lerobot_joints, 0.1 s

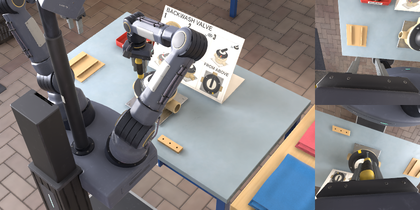R joints -7 40 52 105 -44 74 -123, 338 28 259, 0 0 -100, -37 93 0, 29. L joints 3 -4 -15 108 -21 70 -12, 325 376 307, 0 0 -100, 0 -100 0, 46. Torso joints 566. Base. Camera -645 -980 1540, 50 47 -73, 65 -76 -5
{"right_j1.pos": -6.9, "right_j2.pos": 40.0, "right_j3.pos": 52.0, "right_j4.pos": 105.2, "right_j5.pos": -43.5, "right_j6.pos": 74.0, "right_j7.pos": -123.1, "right_grip.pos": 26, "left_j1.pos": 2.9, "left_j2.pos": -4.4, "left_j3.pos": -14.9, "left_j4.pos": 108.4, "left_j5.pos": -21.5, "left_j6.pos": 70.4, "left_j7.pos": -11.6, "left_grip.pos": 42, "t1.pos": 566.0, "forward.pos": 0.0, "left.pos": 0.0, "turn_left.pos": 0.0}

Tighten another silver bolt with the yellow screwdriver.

{"right_j1.pos": -6.9, "right_j2.pos": 40.3, "right_j3.pos": 51.7, "right_j4.pos": 105.6, "right_j5.pos": -43.8, "right_j6.pos": 73.5, "right_j7.pos": -122.8, "right_grip.pos": 0, "left_j1.pos": 2.9, "left_j2.pos": -4.3, "left_j3.pos": -14.9, "left_j4.pos": 108.4, "left_j5.pos": -21.5, "left_j6.pos": 70.4, "left_j7.pos": -11.6, "left_grip.pos": 42, "t1.pos": 566.0, "forward.pos": 0.0, "left.pos": 0.1, "turn_left.pos": 0.0}
